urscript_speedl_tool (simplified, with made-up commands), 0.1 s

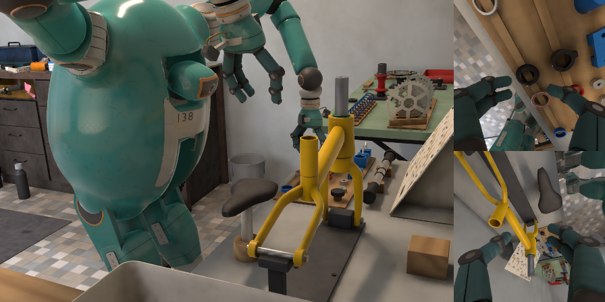R 50 161 852, 26 94 24, -67 0 74, 58, tips 0 -38 145, 12 37 147, -12 37 147. L 236 468 1424, 0 100 -1, 55 -1 -84, 51, tips 0 35 133, 12 -33 133, -12 -33 133. Base. Camera 522, -2 30 95, 100 6 0

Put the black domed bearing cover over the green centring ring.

right: speedl(in_tool([0.000, 0.000, 0.000, 0.00, 0.00, 0.00]), a=5)
right: rq_move(139)
right: set_thumb([0.000, 0.000, 0.000])
right: set_index([0.000, 0.000, 0.000])
right: set_middle([0.000, 0.000, 0.000])
left: speedl(in_tool([0.007, -0.002, 0.027, 0.00, 0.00, 0.00]), a=5)
left: rq_move(150)
left: set_thumb([0.000, 0.000, 0.000])
left: set_index([0.000, 0.000, 0.000])
left: set_middle([0.000, 0.000, 0.000])
set_base([0.000, 0.000, 0.00])
